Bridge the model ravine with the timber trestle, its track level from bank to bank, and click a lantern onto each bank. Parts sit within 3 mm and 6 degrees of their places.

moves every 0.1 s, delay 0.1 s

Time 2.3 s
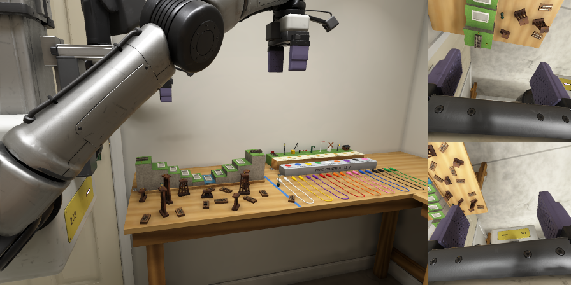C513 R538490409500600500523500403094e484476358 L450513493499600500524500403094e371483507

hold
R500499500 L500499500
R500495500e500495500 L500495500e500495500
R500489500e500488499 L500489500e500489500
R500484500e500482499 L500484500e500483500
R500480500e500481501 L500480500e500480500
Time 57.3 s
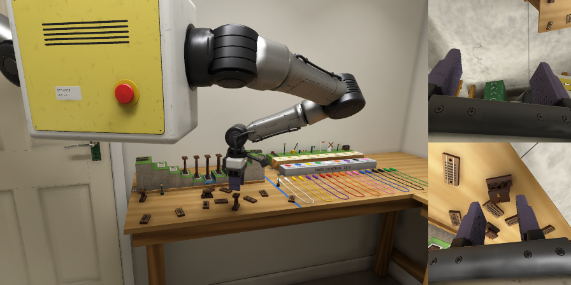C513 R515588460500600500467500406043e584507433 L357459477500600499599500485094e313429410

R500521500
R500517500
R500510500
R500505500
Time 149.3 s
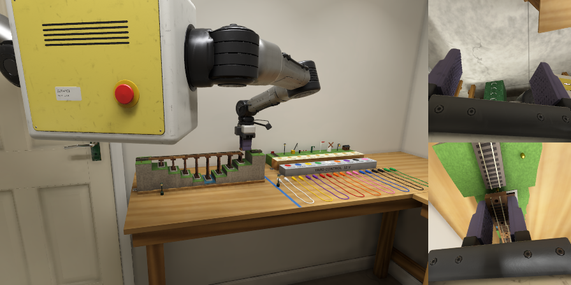C513 R530570528496600499523500403023e565496459 L357459477500600500599500485094e313429410

R500503500499500505500
R501503500
R501501500500500500500
R501501500501500495500e497493504
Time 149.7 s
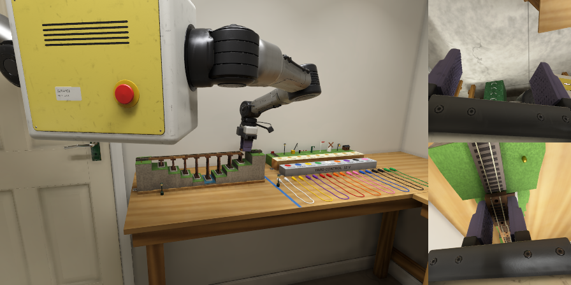C513 R530571528490599498523500403023e565497458 L357459477500600500599500485094e313429410

R501501500502500491500
R499501500502500493500
R499502499
R500503500500500499500
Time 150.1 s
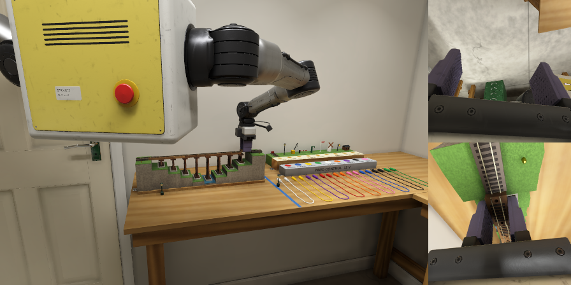C513 R530572528499600500523500403023e564495460 L357459477500600499599500485094e313429410

R500504501
R499504500
R499504500
R500502500
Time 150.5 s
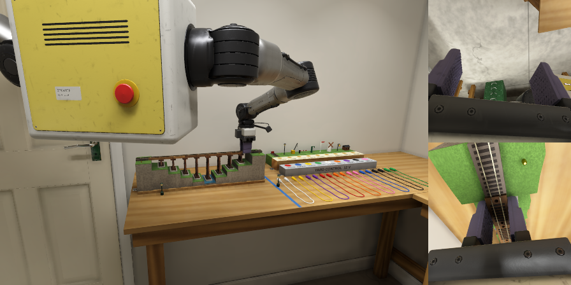C513 R530574528499600500523500403023e563496460 L357459477500600499599500485094e313429410

hold
hold
R500500500500500500510
R500500500500500500509
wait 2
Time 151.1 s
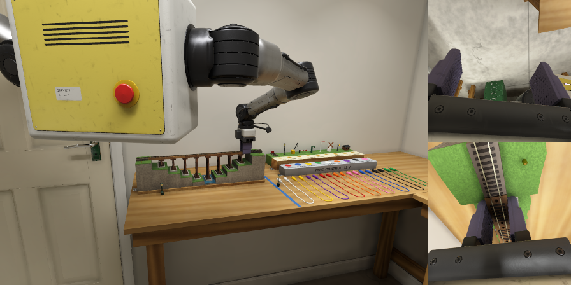C513 R530574528499600500523500403029e563496460 L357459477500600499599500485094e313429410

hold
hold
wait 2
R500492500
R502484499
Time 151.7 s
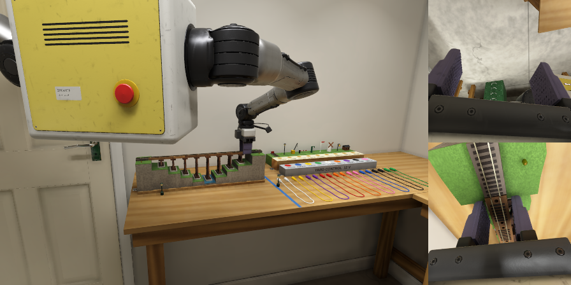C513 R530573528499600500523500403032e564495460 L357459477500600499599500485094e313429410

R509483495500499500500
R518489487500498500500
R531495477500494500500
R542499470500490500493
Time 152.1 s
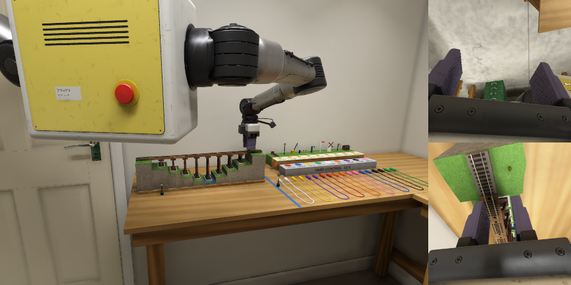C513 R538567523499600500527500404032e571491454 L357459477500600500599500485094e313429410

R548504466500488500500
R547510466500487500500
R537521473500489500500
R526530481500492500500
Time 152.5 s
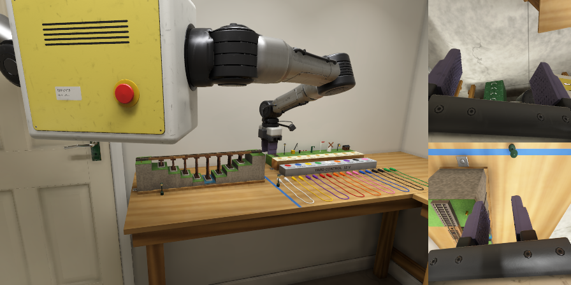C513 R557572509499600500544501410026e583492439 L357459477500600499599500485094e313429410

R514536490
R506536496500499499500e495514504
R501529499e493511509
R500519500
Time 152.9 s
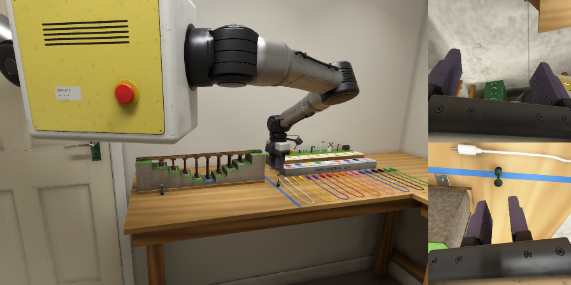C513 R561586506500600500547500412025e582498439 L357459477500600500599500485094e313429410

R500511500500500500500
R499506500
R500503500
hold
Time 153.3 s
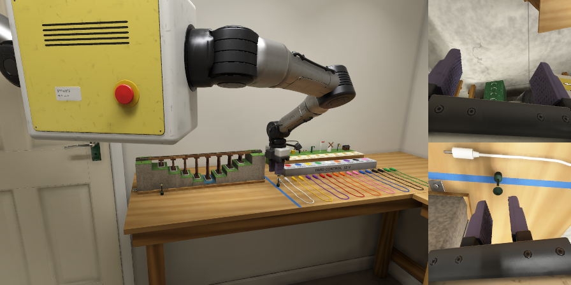C513 R561590506500600500547500412025e581500440 L357459477500600499599500485094e313429410

hold
hold
R500509500
R500520500
R499529499
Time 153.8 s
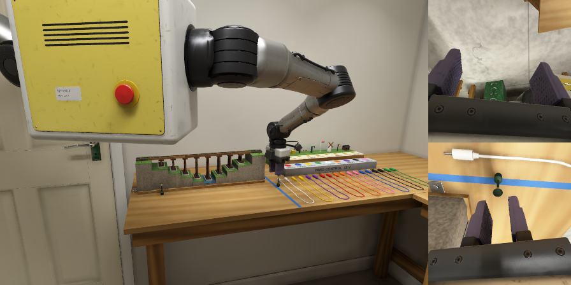C513 R561591506500600500547500412025e581501440 L357459477500600499599500485094e313429410

R500531500
R500525500
R500517500
R500508500
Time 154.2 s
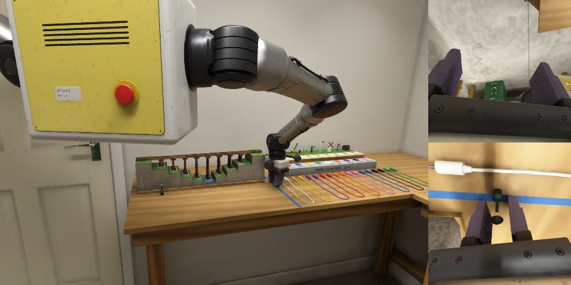C513 R561603506500600500547500412025e577508443 L357459477500600499599500485094e313429410

hold
R500500500
R500500500500500500475
hold
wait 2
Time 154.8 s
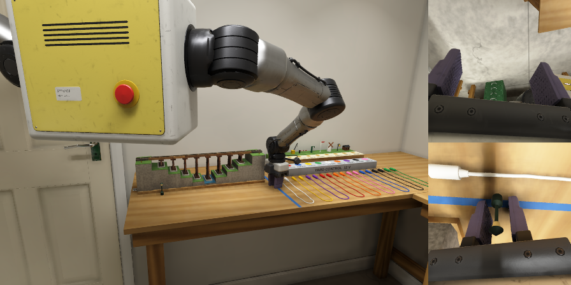C513 R561605506500600500547500412025e576509443 L357459477500600499599500485094e313429410

hold
hold
hold
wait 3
R500491500
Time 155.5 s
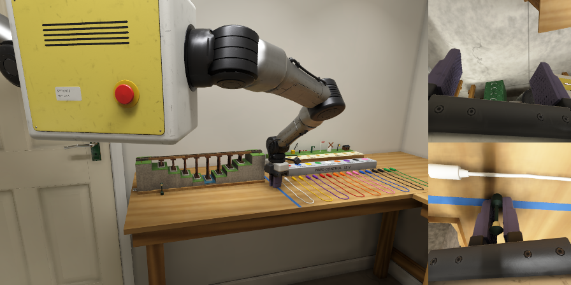C513 R561605506500600500547500412012e576509443 L357459477500600499599500485094e313429410

R500479500
R501463501
R499451501500497500500
R495443505499488500500
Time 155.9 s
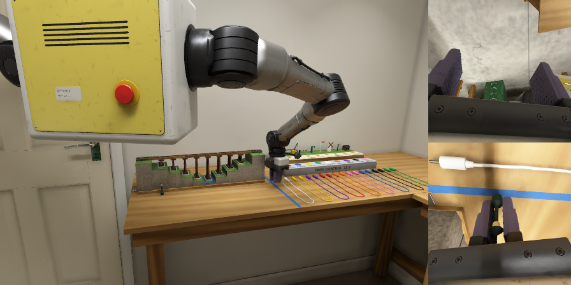C513 R561594506500600500548500412012e581501440 L357459477500600499599500485094e313429410

R489443509499480500500e505470500
R480454515500476500500
R474467520500475500500
R469480522499478500500
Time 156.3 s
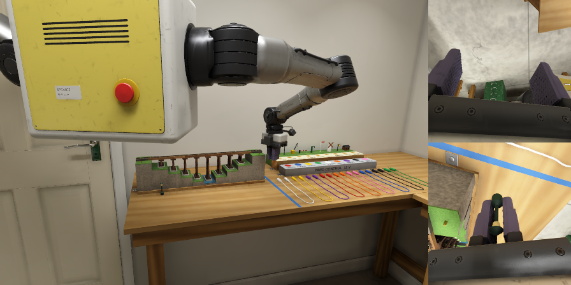C513 R555572511500600500571500430012e581492443 L357459477500600499599500485094e313429410

R471488522499483500500
R478497516500490500500
R487502510500495500500
R494505504
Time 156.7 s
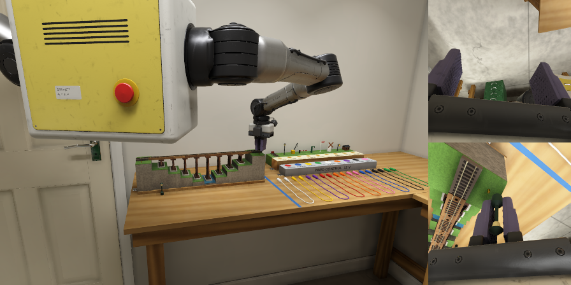C513 R544568519500600500584499446012e575491450 L357459477500600499599500485094e313429410

R498505502
hold
hold
hold
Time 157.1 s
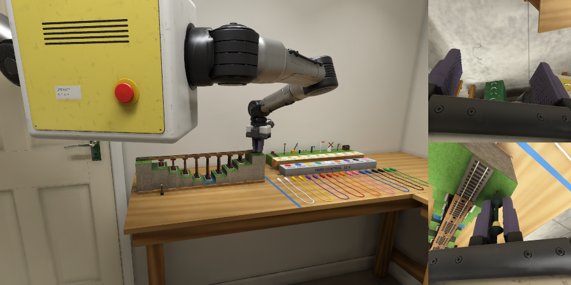C513 R543570520500600499585499447012e574492451 L357459477500600499599500485094e313429410

R500502500
R500504500
R500506500
R500506500
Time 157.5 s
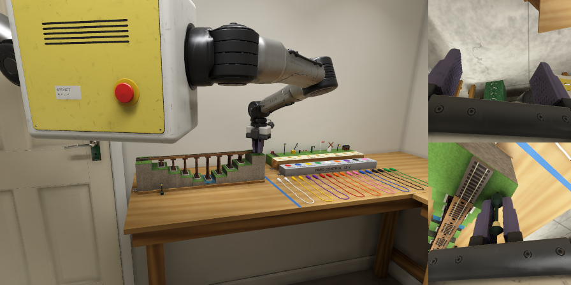C513 R543571520500600499585499447012e574493451 L357459477500600499599500485094e313429410

R500506500
R500505500
R500503500
hold
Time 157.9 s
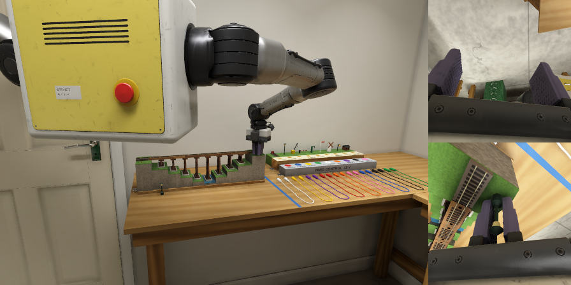C513 R543573520500600499585499447012e573494451 L357459477500600499599500485094e313429410

hold
R500503500
R500505500
R500507500
R500508500
R500509500
R500510500
R500510500500499501500
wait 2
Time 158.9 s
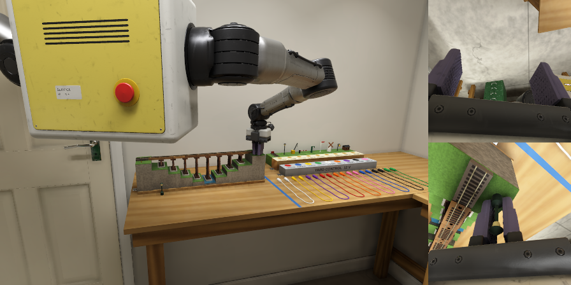C513 R543573520500600500585500448012e573494451 L357459477500600499599500485094e313429410

hold
R500511500
R500512500
hold
hold
R500513500
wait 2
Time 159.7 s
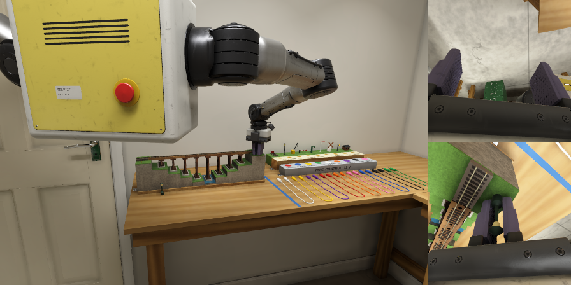C513 R543573520500600501585500448012e573494451 L357459477500600500599500485094e313429410

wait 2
R499513499
R499514499
hold
R499514499
R499514499
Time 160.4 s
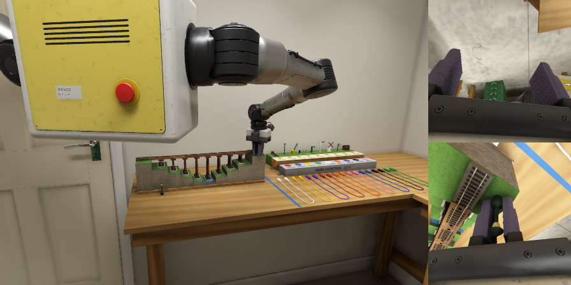C513 R543573520500600501585500448012e573494451 L357459478500600500599500485094e313429410

hold
hold
R499509500
R500505500
R500502500
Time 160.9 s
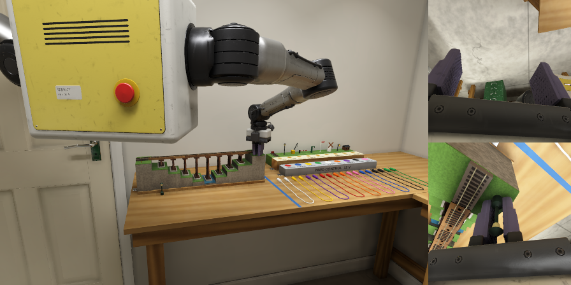C513 R543574520500600501585500448012e573495451 L357459477500600499599500485094e313429410

R500499500
hold
hold
R500500500500500500500
hold
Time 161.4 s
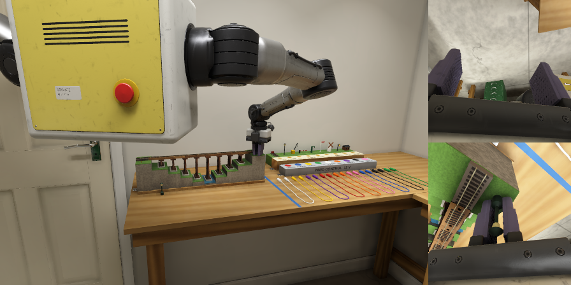C513 R543574520500600501585500448012e574495451 L357458477500600499599500485094e313429410

hold
hold
R500500500500500500510
R500500500500500500509
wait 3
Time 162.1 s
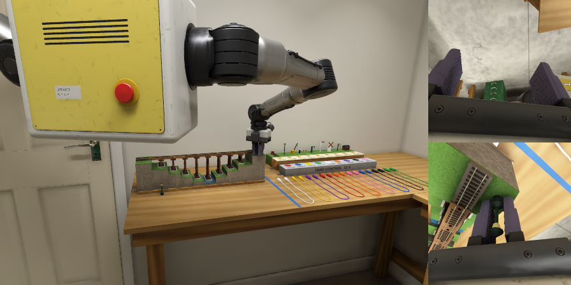C513 R543574520500600501585500448022e574494451 L357459477500600499599500485094e313429410

hold
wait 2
R500490500499500500500
R500478500499500501505
R501466500
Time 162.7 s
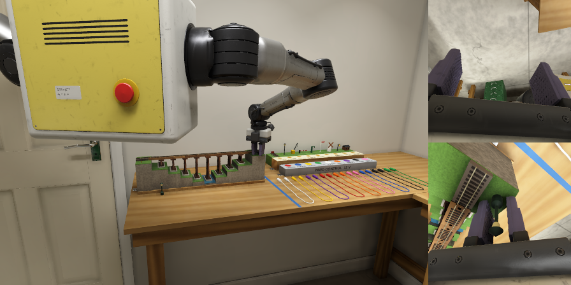C513 R543571520500600500585500448021e574492450 L357459477500600499599500485094e313429410

R499463499
R490471497
R480486494
R465500488499496500500
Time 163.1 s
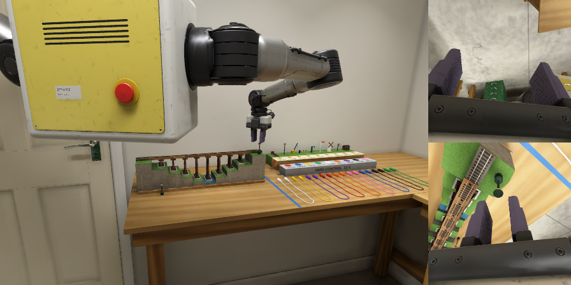C513 R541558519499600500585501448026e576487449 L357459478500600500599500485094e313429410

R452508484499492500500
R443514480500487500500e485504516
R439515479500483500500e481505519
R438514479500480500500e477505522
